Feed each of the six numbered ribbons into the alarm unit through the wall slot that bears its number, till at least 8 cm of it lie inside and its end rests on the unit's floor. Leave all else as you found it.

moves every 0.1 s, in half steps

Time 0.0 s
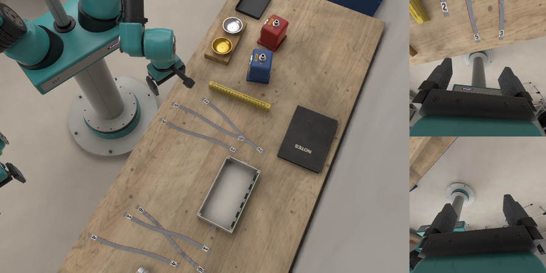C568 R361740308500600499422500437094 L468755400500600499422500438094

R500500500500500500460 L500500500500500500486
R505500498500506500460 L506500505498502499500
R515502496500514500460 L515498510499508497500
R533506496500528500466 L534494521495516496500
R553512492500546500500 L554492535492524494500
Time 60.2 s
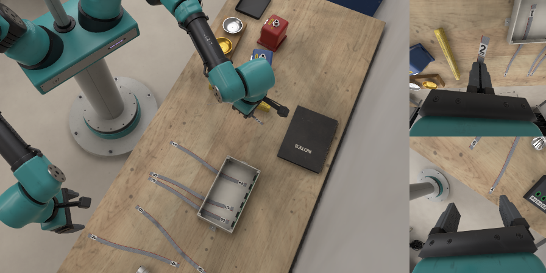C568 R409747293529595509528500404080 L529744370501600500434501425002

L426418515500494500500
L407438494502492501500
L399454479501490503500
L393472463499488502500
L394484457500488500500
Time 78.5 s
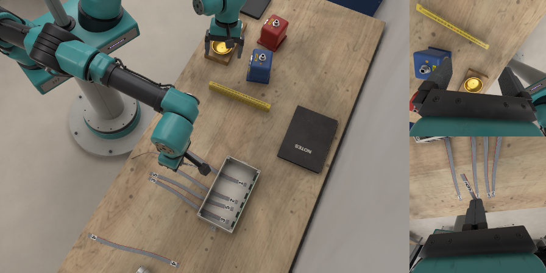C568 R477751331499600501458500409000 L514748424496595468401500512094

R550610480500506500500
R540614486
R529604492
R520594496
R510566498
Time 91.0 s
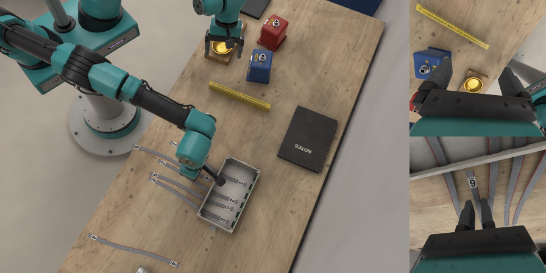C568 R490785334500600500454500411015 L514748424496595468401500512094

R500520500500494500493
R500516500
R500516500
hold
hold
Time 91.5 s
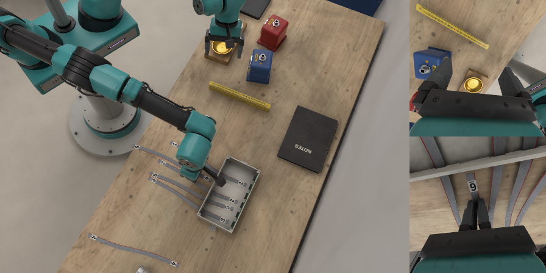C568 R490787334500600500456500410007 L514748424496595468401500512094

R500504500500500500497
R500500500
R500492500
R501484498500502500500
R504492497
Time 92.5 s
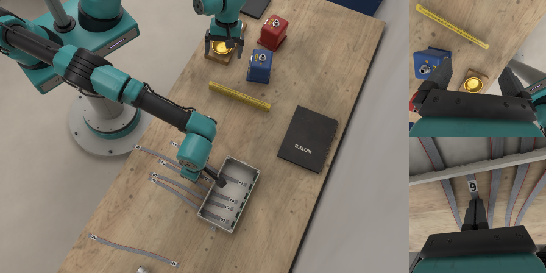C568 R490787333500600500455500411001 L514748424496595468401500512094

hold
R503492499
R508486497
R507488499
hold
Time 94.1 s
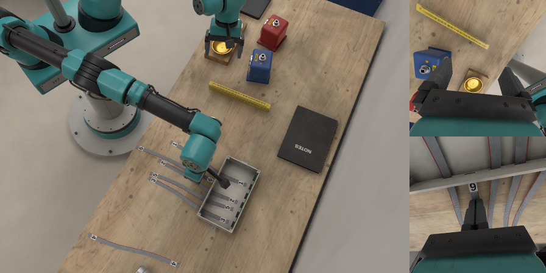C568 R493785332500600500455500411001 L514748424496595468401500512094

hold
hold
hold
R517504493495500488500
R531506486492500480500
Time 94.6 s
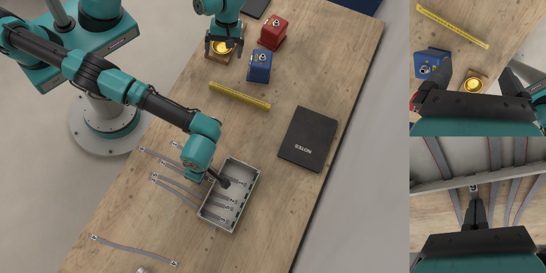C568 R494786331504600498455500411001 L514748424496595468401500512094

R523504489494500486500
R512504495496500494508
hold
R503500499
hold
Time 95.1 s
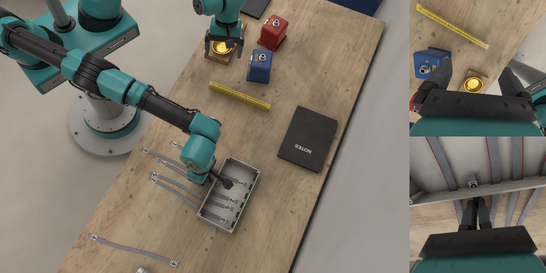C568 R498786330510599495455500411008 L514748424496595468401500512094

R499500502500500500512
R494496504
R485490508500500500515
R468488515501500503500
R451488523502500505500
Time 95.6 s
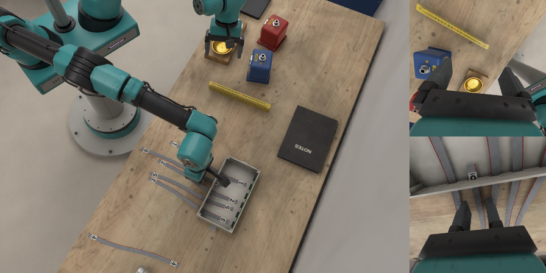C568 R494785331509599495455500411032 L514748424496595468401500512094

R444492528504500506500
R448494528504500506500
R462496519
R477498511503500504500
R488500505
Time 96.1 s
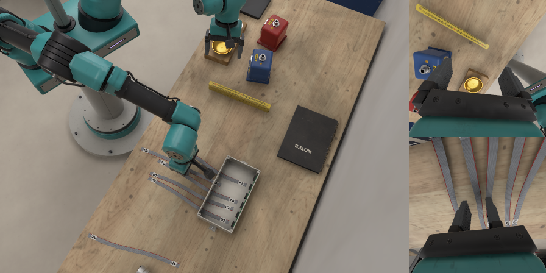C568 R482783338505600498455500411032 L514748424496595468401500512094

hold
hold
hold
R500504500501504503483
R499506497503506504500
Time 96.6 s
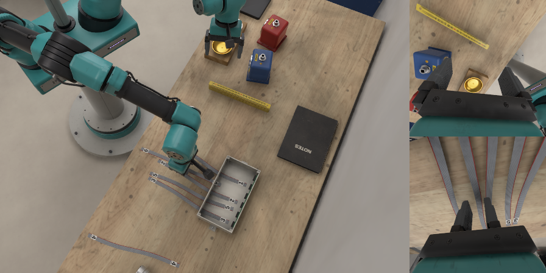C568 R482784338503600499453500411022 L514748424496595468401500512094

R499508497502508505500
R499508497502508505500
R501510498503506504500
R499510497501504503494
R498510499
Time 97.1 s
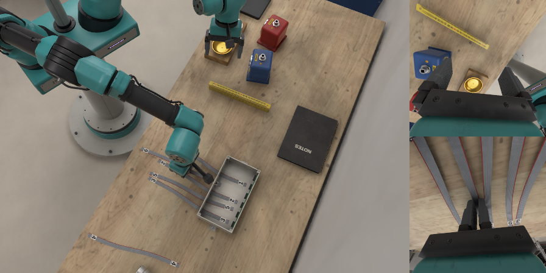C568 R482787337500600500449500414008 L514748424496595468401500512094

R500512500
hold
hold
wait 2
R500502500500500500497
hold
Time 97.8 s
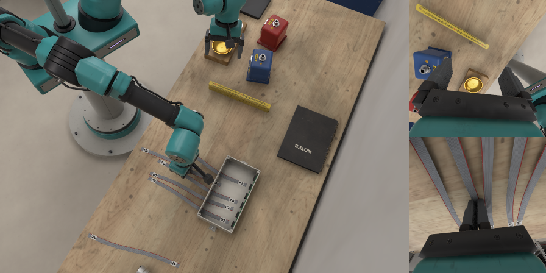C568 R482788337500600500449500414001 L514748424496595468401500512094

hold
hold
R503500499
R508498497501500498500
R518496491497500496500
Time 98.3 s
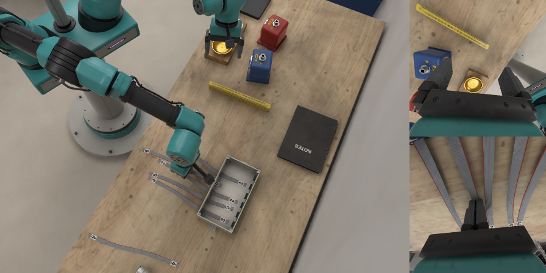C568 R483787337501600500449500414001 L514748424496595468401500512094

R529494485496500494500
R539496484495500491500
R540496482494500490500
R542500483495500491500
R542500483495500491500
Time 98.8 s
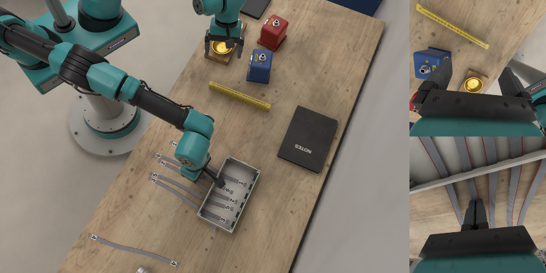C568 R494786332508600496449500414001 L514748424496595468401500512094

R536500486495500493500
R522498491496500494500
R512500495
hold
hold
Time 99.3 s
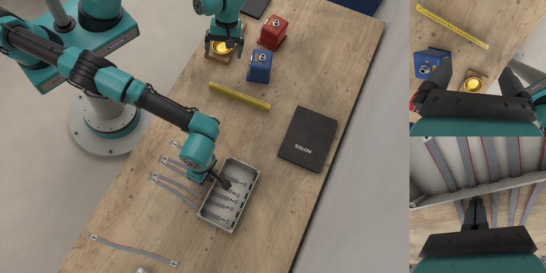C568 R498786330512599493449500414001 L514748424496595468401500512094

hold
R500500500500500500514 L505500509
R500498500 L509500518
R500488500 L517500533
R497472501500500500535 L524500547
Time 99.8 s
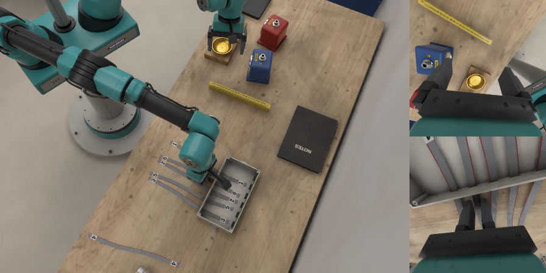C568 R498784330512599493449500414020 L517748429496595468401500512094

R491444505 L524498552
R485422504500506500500 L522500546
R470410492499522502500 L515500532
R454412480501540503500 L511500519
R441430466501560503500
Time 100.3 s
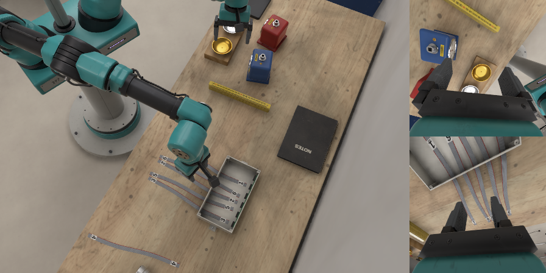C568 R489763328509599491431500428050 L521748438496595468401500512094

R434458457503572504500 L501500503
R429474450504580502500 L500500500
R431482450504580502500
R432488449504580502500
R433492447504582502500
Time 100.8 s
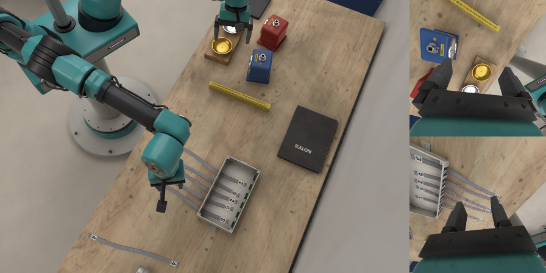C568 R470757314501600491400500496050 L521748438496595468401500512094

R431496446504582502500
R433498449502580501500
R433498447503582499500
R434500448503582499500
R433502447503582499500
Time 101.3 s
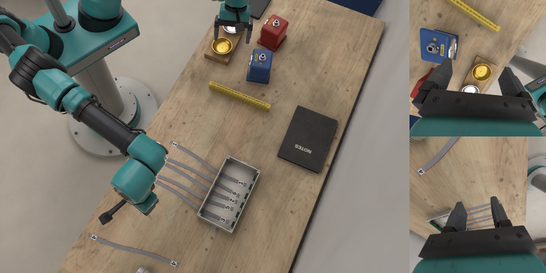C568 R451756300496600496427500568050 L521748438496595468401500512094

R433502447502582496500
R433506447502582496500
R433508447501582498500
R433512447501582498500
R435516450499580497500
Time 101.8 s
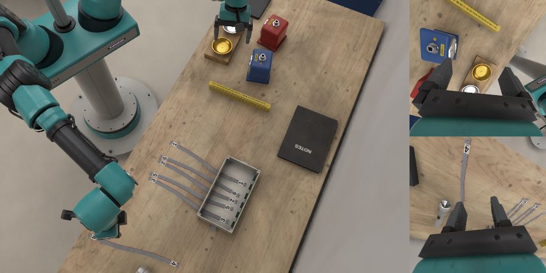C568 R432759285498600500497500600050 L521748438496595468401500512094

R437534451499576497500
R442552456499570497500
R465564472499544497500
R487564489498518499500
R496552498
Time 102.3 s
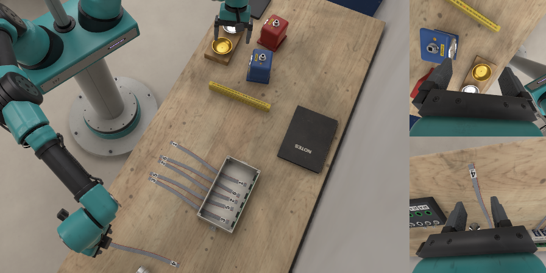C568 R422774278500600500539500592050 L521748438496595468401500512094

R498530499500500500500
R500512500
R500504500
hold
hold
R500512500500496500465
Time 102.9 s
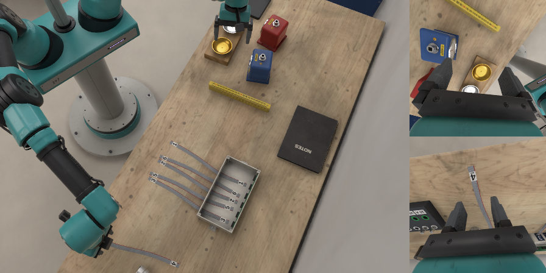C568 R422776278500600500539500592050 L521748438496595468401500512094

R502526501500492500500
R501536503500492500500
R501540503
R500534500500498500500
R500520500500498500488
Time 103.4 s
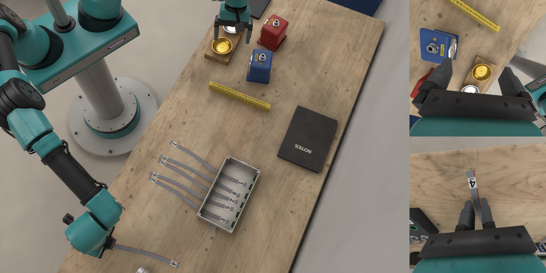C568 R422785278500600500534500594015 L521748438496595468401500512094

R500514500
R500514500
R500508500
hold
hold
R500502500500500500497
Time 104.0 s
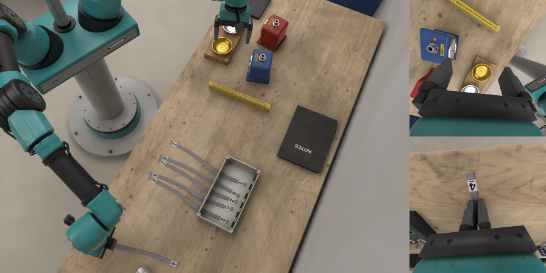C568 R422788278500600500534500594006 L521748438496595468401500512094

R500500500
R500490500
R500476500
R500452500
R500432500
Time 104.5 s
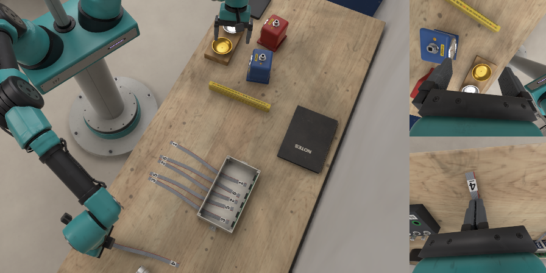C568 R422780278500600500534500594001 L521748438496595468401500512094

R498406504500496500500
R494388508502492501500
R486378515502488501500
R481382524500482500500
R481386535500472500500
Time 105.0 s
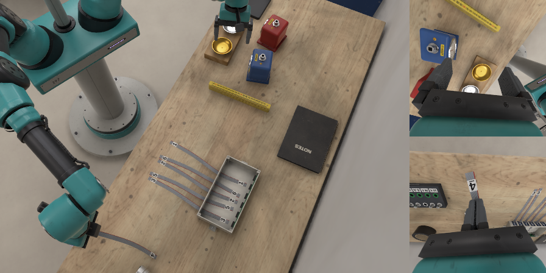C568 R418749283500600500522500598001 L521748438496595468401500512094

R486394547500462500500
R507414563500446500500
R526436578502434501500
R542456583502426501500
R549466586501422498500
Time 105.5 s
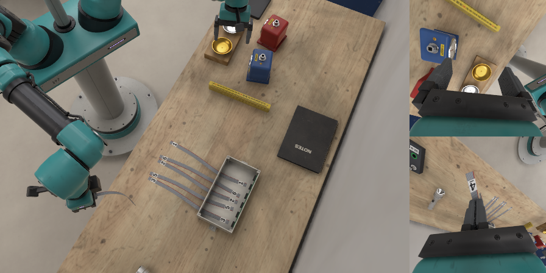C568 R424730302500600500463500593001 L521748438496595468401500512094

R554478585503424499500
R558484586502424501500
R559492585500424500500
R561494585501424498500
R563496585503422499500
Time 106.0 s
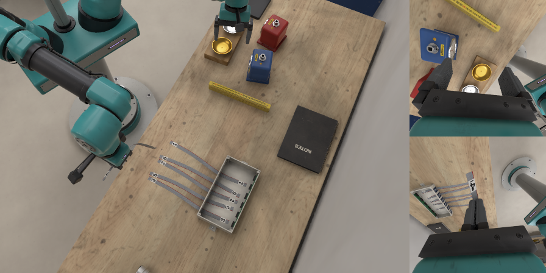C568 R441726326500600500410500544001 L521748438496595468401500512094

R563498585503424499500
R564502583500424500500
R567504582500424500500
R568508580503422499500
R568510576503424499500
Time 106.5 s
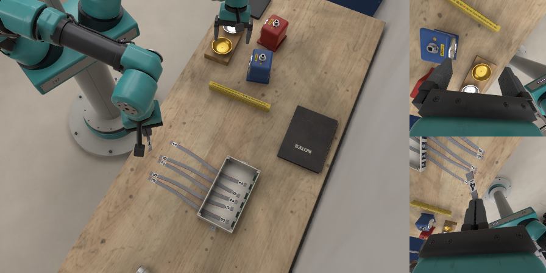C568 R460727348500600500404500471001 L521748438496595468401500512094

R572516576500424500500
R575522570500426500500
R580536559501428498500
R583552543501434498500
R579570512500452500500
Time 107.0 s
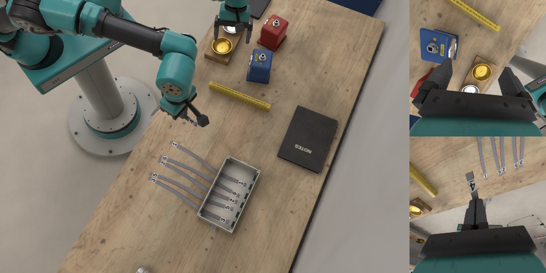C568 R482737363500600500443500418001 L521748438496595468401500512094

R572586484500470500500
R564600469501482498500
R557608466501488498500
R545612468
R536614477500498500500
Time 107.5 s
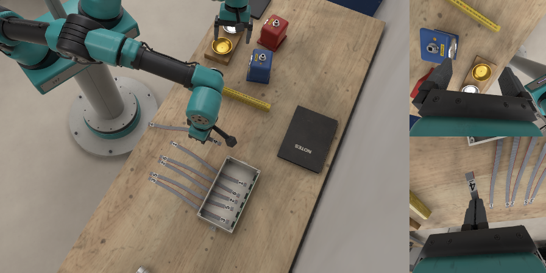C568 R497766356499600501455500411001 L521748438496595468401500512094

R523606480
R514594485
R505564489
R501540494
R496522494
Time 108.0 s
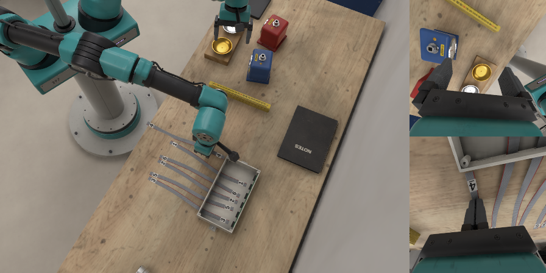C568 R500785353499600501455500411001 L521748438496595468401500512094

R494516490
R492508485
R493506483
R493508483
R494508486
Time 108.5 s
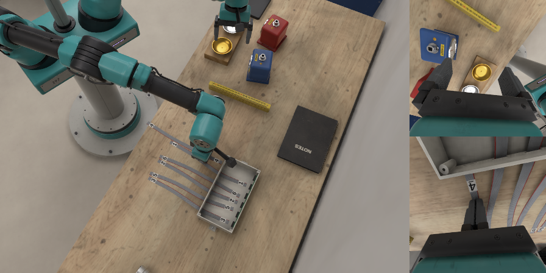C568 R498787349499600501455500411001 L521748438496595468401500512094

R495504491
hold
hold
L500500500
R500500500500502500500
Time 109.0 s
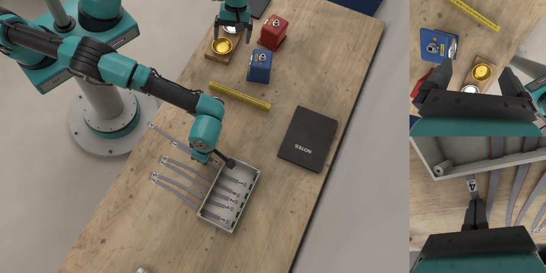C568 R498787348500600501455500411001 L521748438496595468401500512094

R504492502500512500500
R509484504500518500500
R509486504500514500500
hold
hold
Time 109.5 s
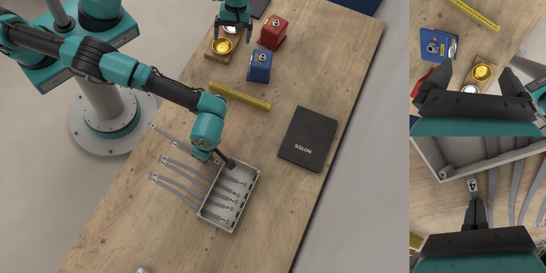C568 R499785349500600501446500416001 L521748438496595468401500512094

hold
hold
R503500499
R505500498
R508502497
R509500495
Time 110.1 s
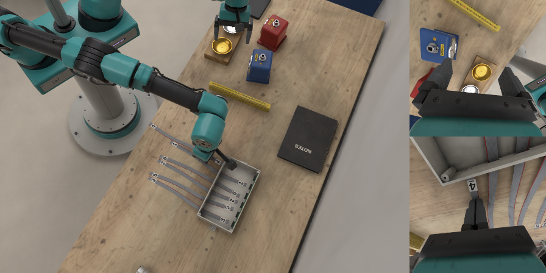C568 R500785348500600501446500416001 L521748438496595468401500512094

R507502495
R504500497
hold
hold
hold
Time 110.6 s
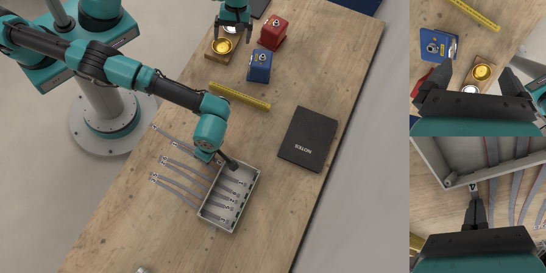C568 R501785348500600501446500416001 L521748438496595468401500512094

R515504487495490493500
R527506477491484487500
R520506483494488490500
R509502491498494495508
hold
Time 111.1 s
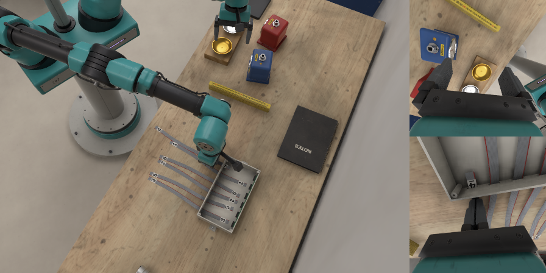C568 R505786344507600497454500411001 L521748438496595468401500512094

hold
hold
hold
hold
R499498502500500500512
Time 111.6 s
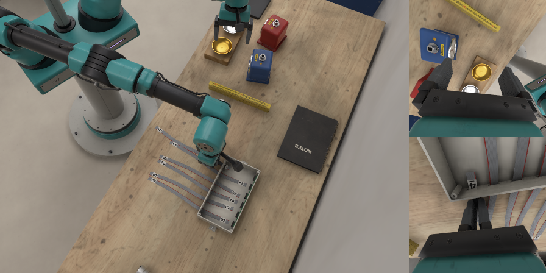C568 R505786344507600497454500411008 L521748438496595468401500512094

R490494506
R479488512500500500515
R462488519
R449492526501500503500
R445492531503498504500
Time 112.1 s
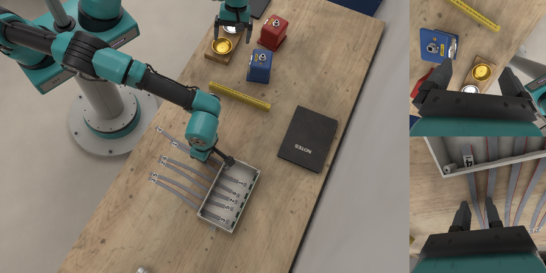C568 R497784348506600497454500411032 L521748438496595468401500512094

R454496526503498504500
R464496518
R482498509
R495500502
hold
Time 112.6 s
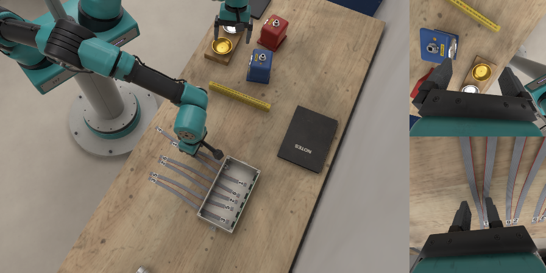C568 R490783353505600498455500411032 L521748438496595468401500512094

R500500500
R500500500499500502483
R500502500501500503500
R500504500503498504500
R500508500502496505500
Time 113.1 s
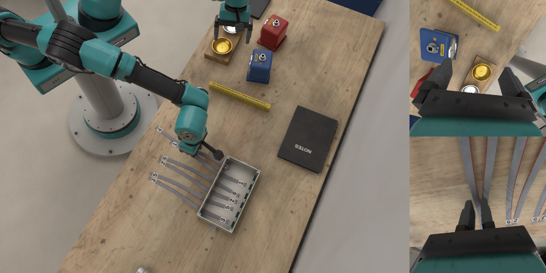C568 R489784353503600499455500411015 L521748438496595468401500512094

R501510503502496505500
R502510501503498504500
R500508500501500503494
R500512500
R500512500
